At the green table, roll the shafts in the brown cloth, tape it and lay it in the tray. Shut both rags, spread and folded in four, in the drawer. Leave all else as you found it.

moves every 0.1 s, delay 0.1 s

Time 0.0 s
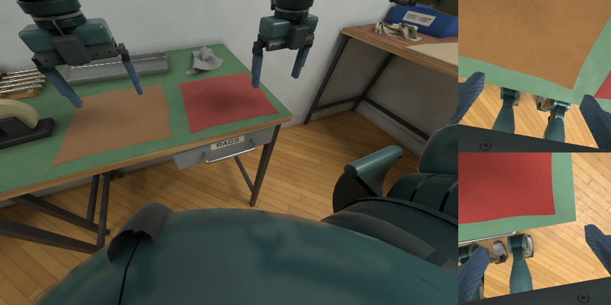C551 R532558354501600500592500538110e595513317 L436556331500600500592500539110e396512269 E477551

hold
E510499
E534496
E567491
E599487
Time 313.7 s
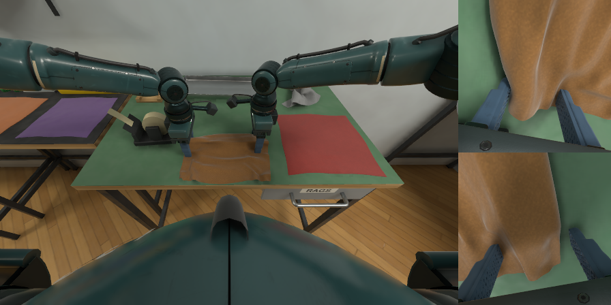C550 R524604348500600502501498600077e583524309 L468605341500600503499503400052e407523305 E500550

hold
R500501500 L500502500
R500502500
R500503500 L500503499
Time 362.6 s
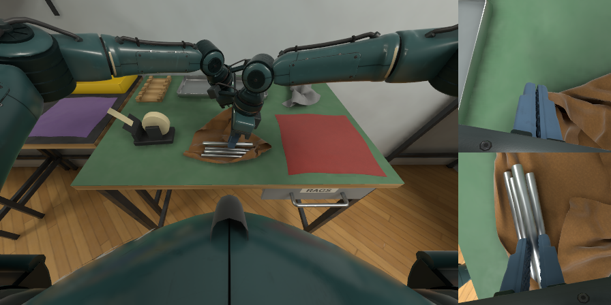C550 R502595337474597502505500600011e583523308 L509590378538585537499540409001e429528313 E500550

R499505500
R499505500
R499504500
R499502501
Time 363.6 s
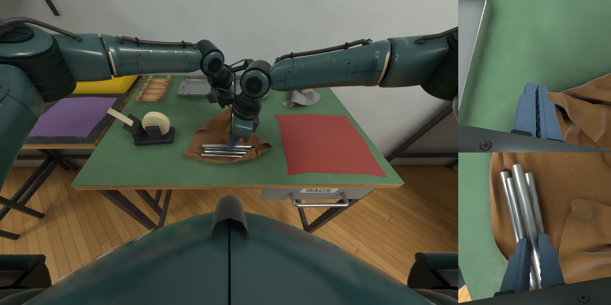C550 R501598337474597502505500600012e582525309 L509590378538585537499540409001e429527313 E500550

hold
hold
hold
hold
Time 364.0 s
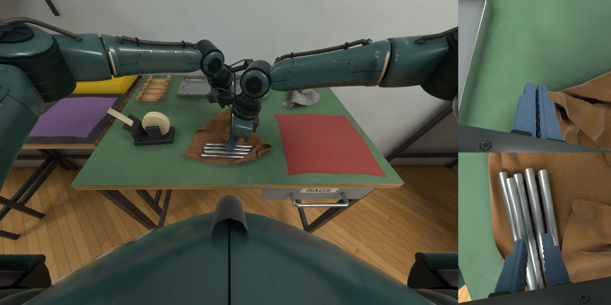C550 R501598337474597502505500600018e582525309 L509590378538585537499540409001e429528313 E500550

hold
hold
hold
R501497500
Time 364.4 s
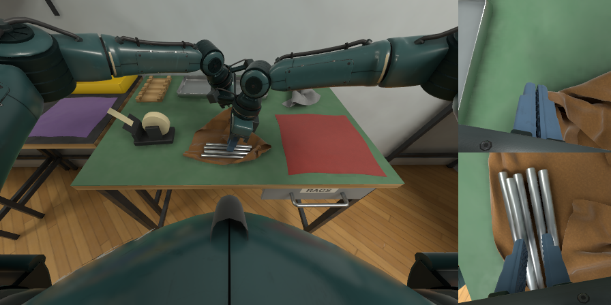C550 R501598337474597502505500600018e582525309 L509590378538585537499540409001e429528313 E500550

R501493500500500500509
R503488499e503491497
R506484499499500499517
R512485497
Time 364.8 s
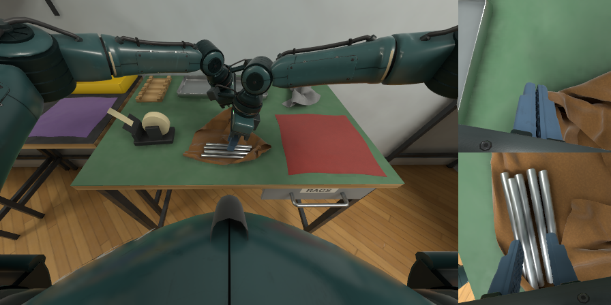C550 R503594337474597501505500600032e584522308 L509590378538585537499540409001e429528313 E500550

R516488496500499500519
R518491495
R516492495500500500510
R512494496
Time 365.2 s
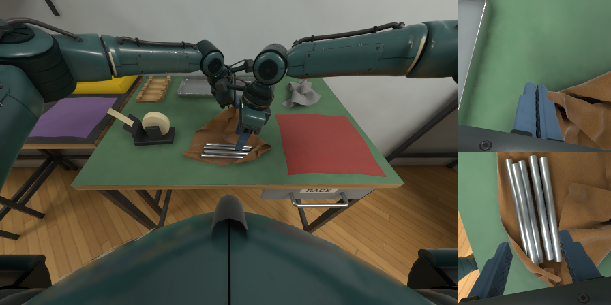C550 R509589335474597501505500600059e591521304 L509590378538585537499540409001e429528313 E500550

R508496498
R504498499
hold
hold
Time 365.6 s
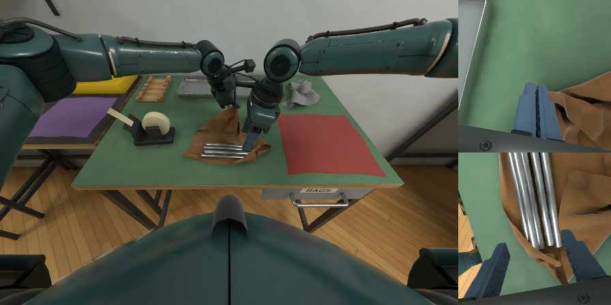C550 R512587334474597501505500600060e593520303 L509590378538585537499540409001e429528313 E500550

L499501500
L497504501
L494508502501499501500
L491510502
L491511502501499502500
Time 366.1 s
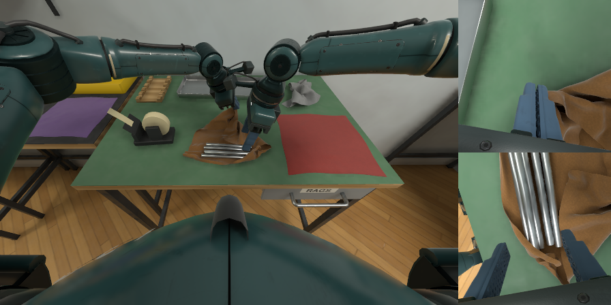C550 R512587334474597501505500600060e593520303 L507592379537585538499541409001e428529313 E500550

L490512503
L490513503501500502500
L489513503501499502500e497500499
L491512502501499502500
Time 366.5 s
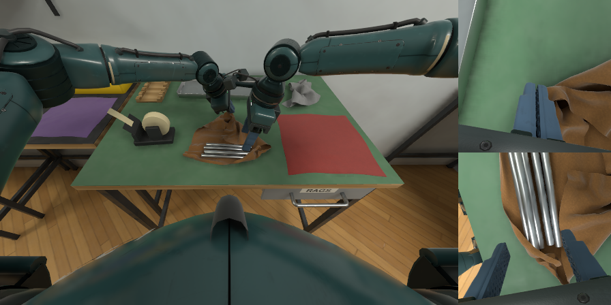C550 R512587334474597501505500600060e593520303 L502598380534585539499542409001e427530313 E500550

L492510502501499502500
L493508502
L495505501
L498503501501500500500
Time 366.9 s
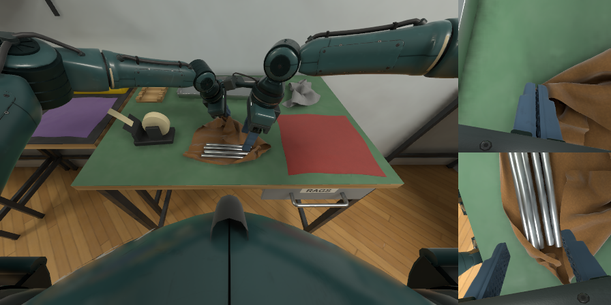C550 R512588334474597501505500600060e593520303 L499602380532586540499543410001e426531313 E500550

L500501500
L500500500
hold
hold
hold
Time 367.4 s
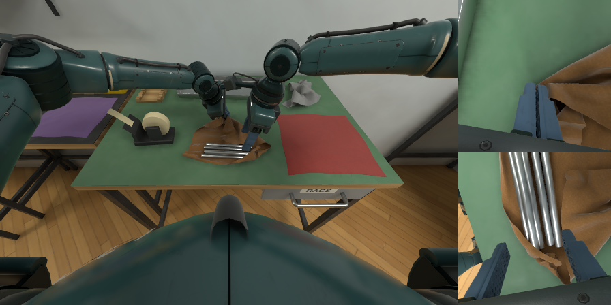C550 R512588334474597501505500600060e593520303 L499602380532585541499544410001e426531313 E500550

L500500500500500500519
hold
hold
hold
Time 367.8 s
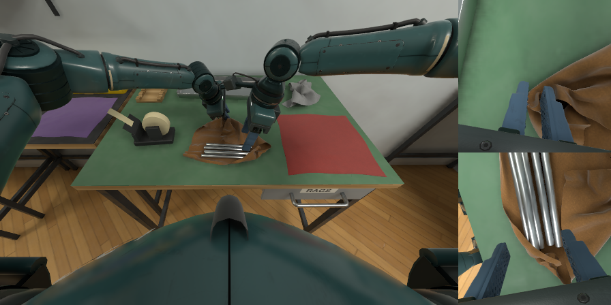C550 R512588334474597501505500600060e593520303 L499602380532585541499544410020e426531313 E500550

hold
hold
R501499502500499498503 L500496500500500500505
R502498504500499496510 L499491500499500500519
R503497508500499493500 L497484499498500501500
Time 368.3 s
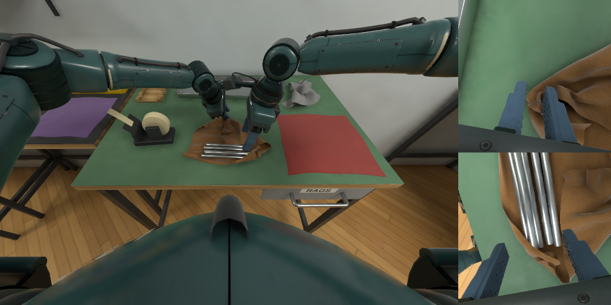C550 R512587335477597501504500600070e591520304 L499600380532586541499543410029e425531313 E500550

R505496511500499491500 L493480497497500501520
R504495513500499492500e482491505 L488481492494499503500
R503495513500499493505 L482484487491498506512
R503496514500499495500 L479487483489498507500
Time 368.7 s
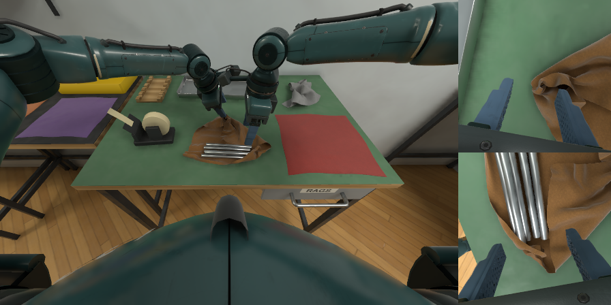C550 R514585340489599500502500600075e585516305 L494592377527590534498535406058e423526312 E500550

R502496514500499496500 L478489482489498507510
R501496513500499496500 L477490482489499507500e494487495
R501496513500500495504 L477489482490499507509
R502496513500500496500 L478490483490498507500
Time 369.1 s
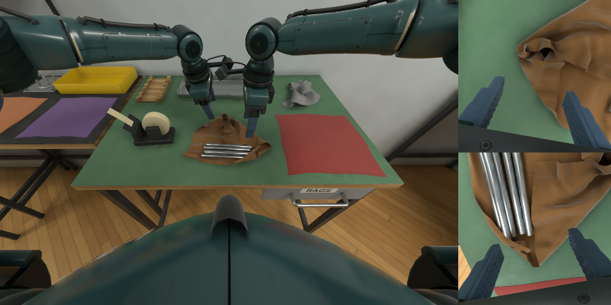C550 R515583346495600500501500600079e580516307 L484587370517597520498520402077e419521309 E500550

R502496512500500496500 L480491484490498507503
R501498509500499497500 L485493488493499505500
R501499506 L490495492496499503500
R501499502501500499500 L495498496
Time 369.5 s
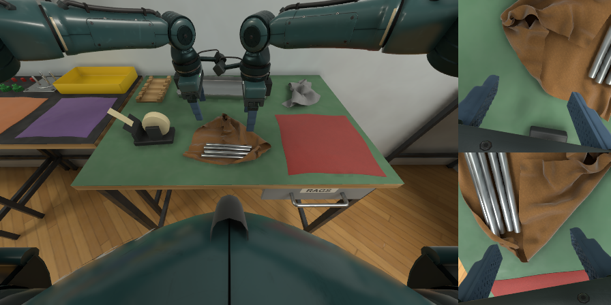C550 R516582350499600499501501600079e577516308 L477584364509599510499510400080e418518308 E500550

R500499501
hold
hold
R498502501500500501497 L499500500
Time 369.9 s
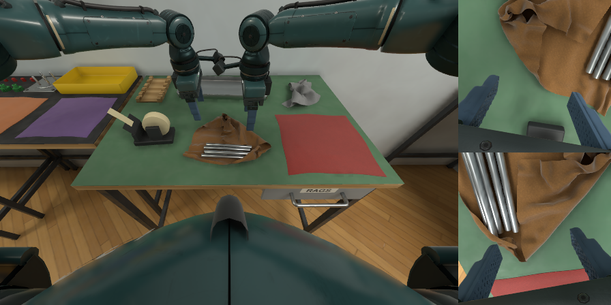C550 R516582351500600500501500600079e576516308 L476584364509599509499509400080e418518308 E500550

R495504502500500502487 L498500500499500500497
R490506503500500504500 L495500500
R487508505500500505488 L494501500500500499497
R485509506500500506500e494508504 L493500499
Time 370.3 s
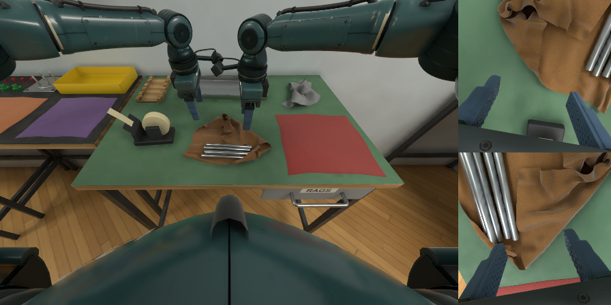C550 R512584352495600500501500600057e575519309 L475584364509599509499509400074e416519308 E500550

R484510506500500507486e494508504 L492500499500500499497
R484510506500500507500 L492500500
R484510506500500506490 L492500500499500499497
R484511505500500505500 L493500499
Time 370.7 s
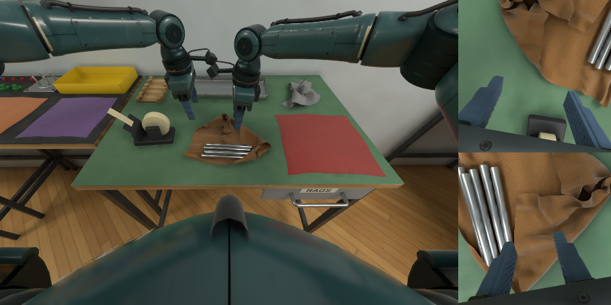C550 R505589355486599500501500600036e572523311 L471584364510599508499508400068e413519307 E500550

R485512504500500504494 L492500499500501499496
R487513504500500503500 L493500499500501499500
R488514504500500503495 L494501500500500498496
R489515503 L494501500
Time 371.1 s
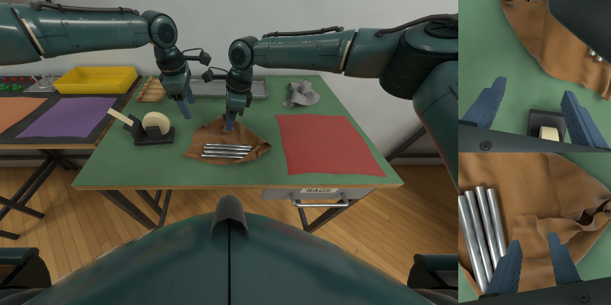C550 R499594357481598500501500600025e569528313 L468584363512599508499508400060e410520305 E500550

R491516503500500502500 L494500500500500498500
R494516502 Le497496497
R497516500 L498500500
R499512500e496502501
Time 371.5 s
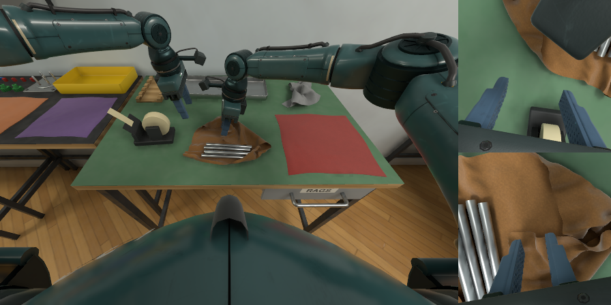C550 R496601358479598500501500600025e566532314 L467584363514599508499508400060e408519304 E500550

R500508500e498499500 L500500500
R500503500
hold
hold
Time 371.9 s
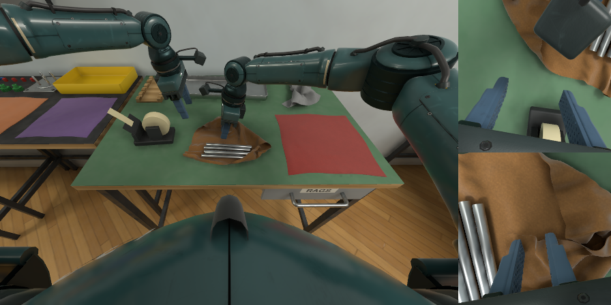C550 R496604357479598500501500600025e566532314 L467584363514599508499508400060e408519304 E500550

hold
hold
hold
hold
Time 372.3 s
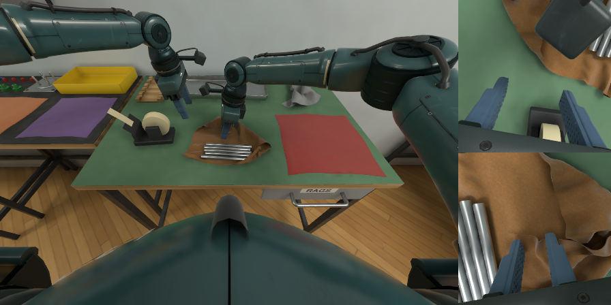C550 R496604357479598500501500600025e566532314 L467584363514599508499508400060e408519304 E500550

hold
hold
R500500500500500500490
R500500500500500500490
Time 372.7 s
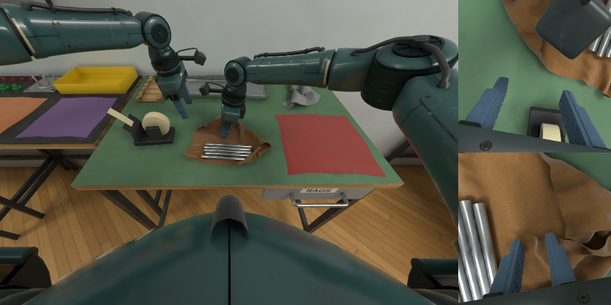C550 R496604357479598500501500600023e566532314 L467584363514599508499508400060e408519304 E500550

R500500500500500500490
R500500500500500500492
R500500500500500500493
hold
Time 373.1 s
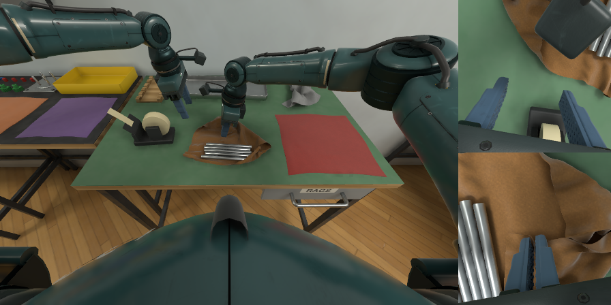C550 R496604357479598500501500600002e566532314 L467584363514599508499508400060e408519304 E500550

R500500500500500500495
hold
hold
hold
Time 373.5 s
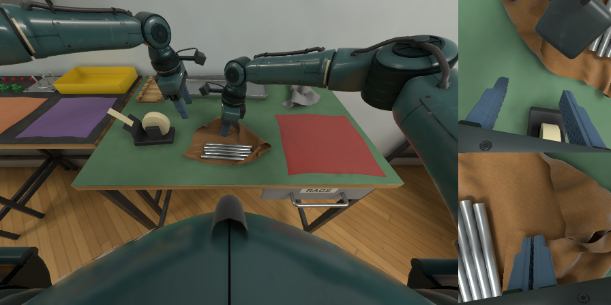C550 R496604357479598500501500600001e566532314 L467584363514599508499508400060e408519304 E500550

R500499500
R501497500
R501493501
R501490501
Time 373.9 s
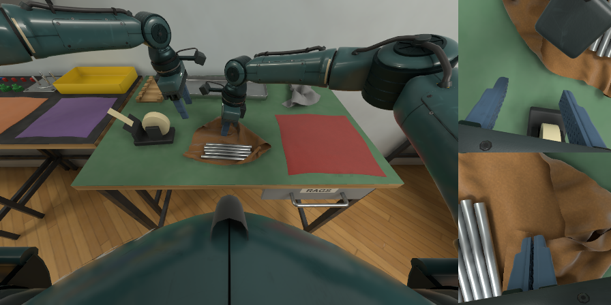C550 R497602358479598500501500600001e566531314 L467584363514599508499508400060e408519304 E500550

R501488500
R501488500
R501489501
R501490501500501499500
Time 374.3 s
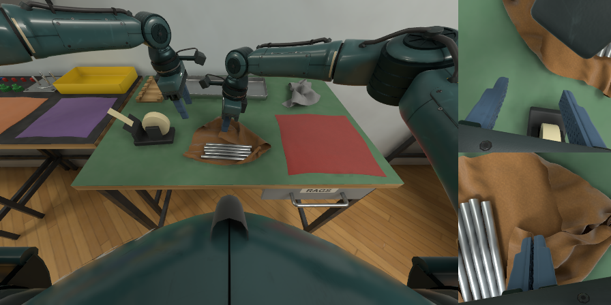C550 R497597358479598500501500600001e567529313 L467584363514599508499508400060e408519304 E500550

R500492500
R500495500
R500498500
hold
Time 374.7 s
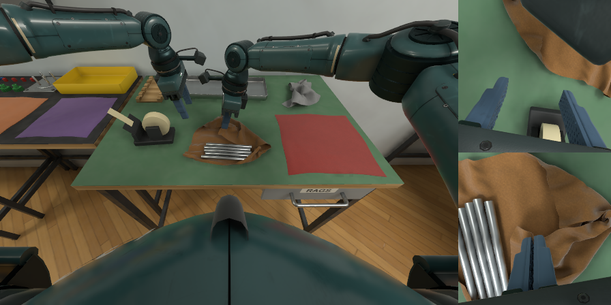C550 R497595358480598500502500600001e567528313 L467584363514599508499508400060e408519304 E500550

hold
R502497501500498500500 L501499498
R505494503500495501500 L502499495500500501496
R509490505500491501500 L503498491499500502500
R512488506500488500500 L505497487499500502496
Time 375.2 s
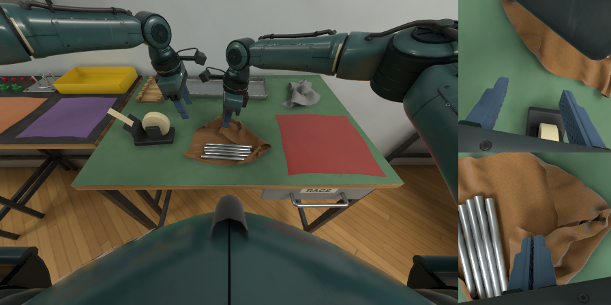C550 R499593359479598499496500600001e568528313 L467584362513599508499508400056e408518304 E500550

R514485508500486500500 L506496485499500501500
R515484509501485500500 L506497484498500501497
R516486509501485500500 L508498483498500502500
R516489510502486501500 L510499482498500502500
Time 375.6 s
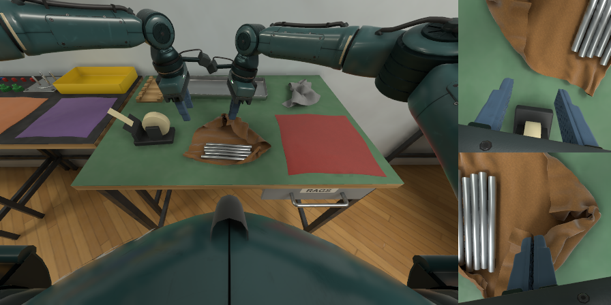C550 R505586362480598496475499597001e570527313 L470582356511599506499506400049e408516303 E500550

R515493510503487501500e506498498 L511500481498500502500
R514495510505488501500e507496498 L512502480498500502495
R514495510505488501500 L513503479498500502500
R515496510505488501500 L513503479498500502497
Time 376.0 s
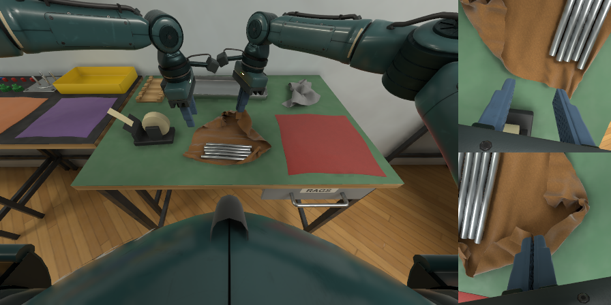C550 R511583366479598497457494590001e573526312 L475583347508600503499503400044e410515303 E500550

R515498510505488501500 L513504480498500502500
R514498510505489501500 L513504481498500502500e509494502
R513500510504489502500 L514505481
R513501509504490502500 L514506481499500502497
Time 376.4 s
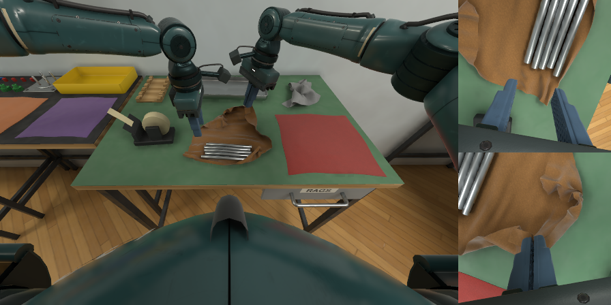C550 R518582371478598500442487581001e576528311 L480584338505600501499501400041e413513304 E500550

R512503509503491502500 L514508482499500502500
R511504508503492502500 L514509484500500502500
R511505507502493502500 L514509484500500502500
R511505507502493502500 L513508485500500502500
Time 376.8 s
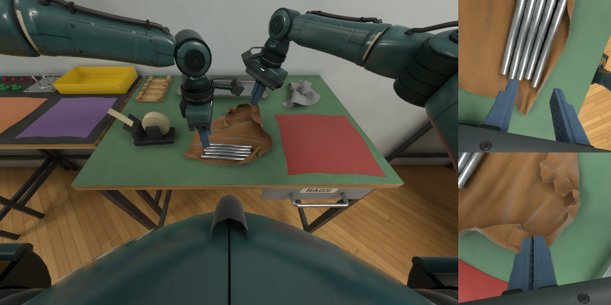C550 R523584374475597501433482572001e578530311 L486588331502600500499500400038e418512306 E500550

R508504505502494502500 L510506489500500502500
R504502504 L506504493
R501501502500499500500 L503502497
R500500500500499500500
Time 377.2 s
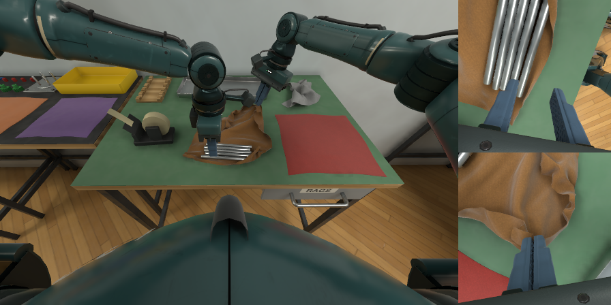C550 R526585376473596502429479567001e579532311 L490590326500600500499500400038e421512307 E500550

hold
R500500500
hold
hold
hold
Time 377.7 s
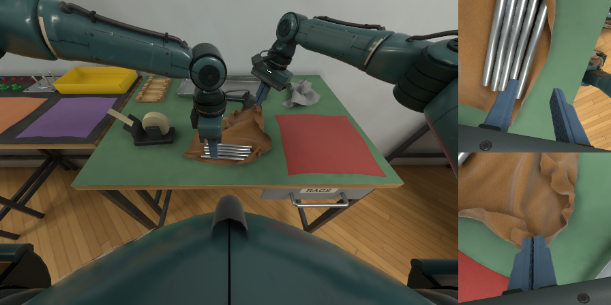C550 R526585376473596501428479566001e579532311 L490590326500600500499500400038e421512307 E500550

L502502499500500500497
L504503498e505498501
L508506497500501500496e509499502
L511507496500502500492
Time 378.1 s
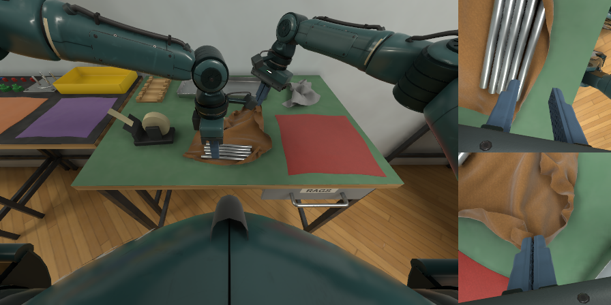C550 R526585376473596501428479566001e579532311 L492591326500600500498500400031e423512308 E500550

L513510495499502500500
L513509496500502500495
L513510495
L513510495500501500500
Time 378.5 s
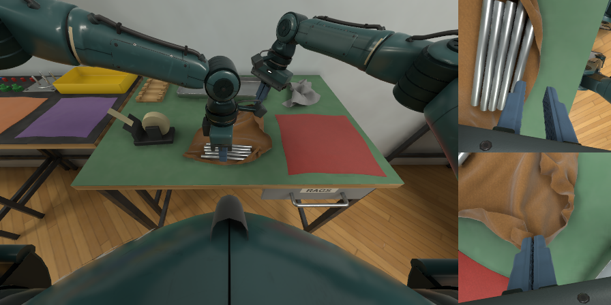C550 R526585376473596501428479566001e579532311 L498595324500600500495500400022e429514310 E500550

L511512496
L508514498500501499500
L504516498
L502515499500501500500
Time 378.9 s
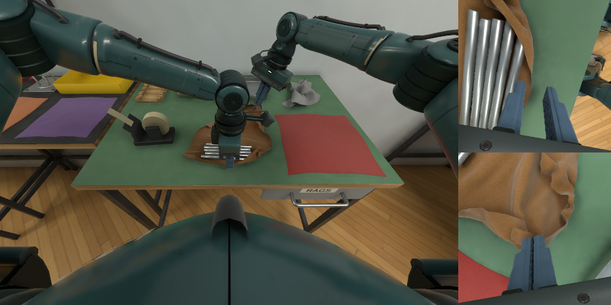C550 R526585376473596501428479566001e579532311 L501601322500600500494500400022e432518312 E500550

L501511499e506504502
L501507500e505501501
hold
hold
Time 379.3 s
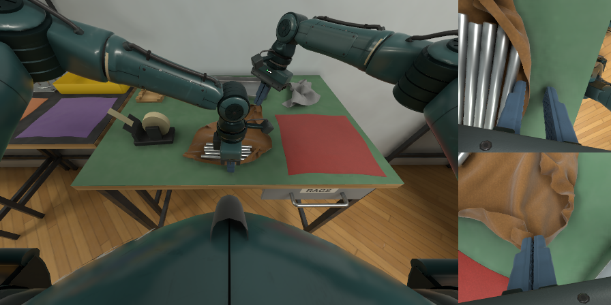C550 R526585376473596501428479566001e579532311 L502605322500600500493500400022e434519312 E500550

hold
L500501500
hold
L500502500
L500502500
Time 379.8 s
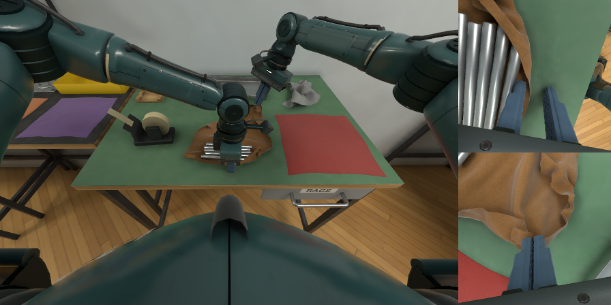C550 R526585376473596501428479566001e579532311 L502605322500600500493500400022e434519312 E500550

L500502500
L500503500
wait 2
L500502501500500500493
hold
L500502502499500500480
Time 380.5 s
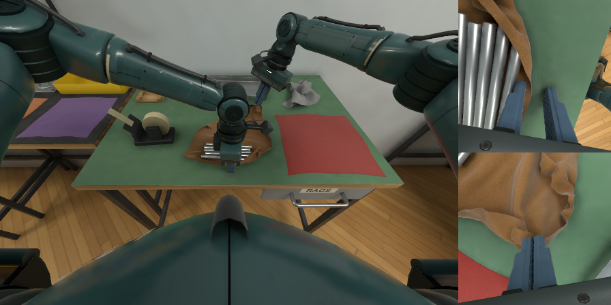C549 R526585376473596501428479566001e579532311 L502605322500600500493500400016e434519312 E500550

L500502502
L499502502
L499502501500500500500
L500502502
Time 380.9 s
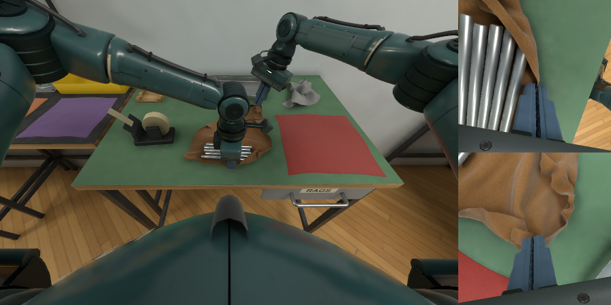C549 R526585376473596501428479566001e579532311 L502605323500600500493500400001e434520312 E500550

L500502503
hold
hold
hold
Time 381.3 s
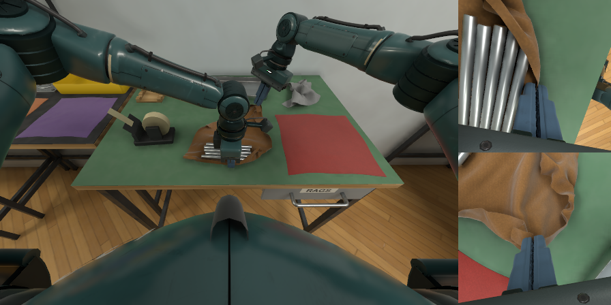C549 R526585376473596501428479566001e579532311 L502605324500600500493500400001e434520312 E500550

hold
hold
hold
L500500501
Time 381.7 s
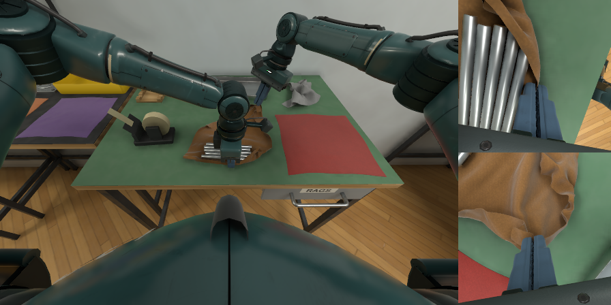C549 R526585376473596501428479566001e579532311 L502605324500600500493500400001e434520312 E500550

hold
L500498501
L499496500
L500494501
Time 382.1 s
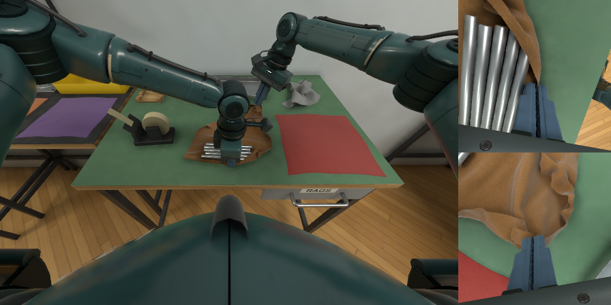C550 R526585376473596501428479566001e579532311 L502605324500600500493500400001e434519312 E500550

L500493502
L500493502499500500500
L500494502
L500494503498500500500
